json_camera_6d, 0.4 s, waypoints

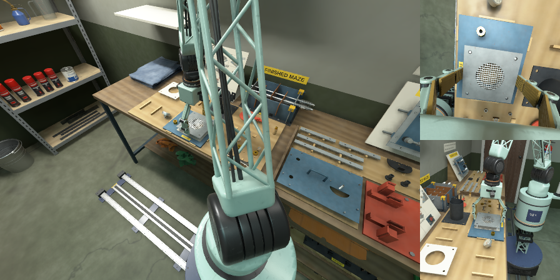R -73 -90 930, 0 67 74, 55 -62 56, 155. Base. Camera 678, 0 -67 -74
{"arm": {"position": [-0.073, -0.090, 0.930], "rotation": [-0.835, -0.408, 0.369, 0.550, -0.620, 0.559], "gripper": 0.155}, "base": [0.000, 0.000, 0.000]}

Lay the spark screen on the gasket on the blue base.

{"arm": {"position": [-0.073, -0.084, 0.936], "rotation": [-0.835, -0.411, 0.366, 0.550, -0.623, 0.555], "gripper": 0.149}, "base": [0.000, 0.000, 0.000]}
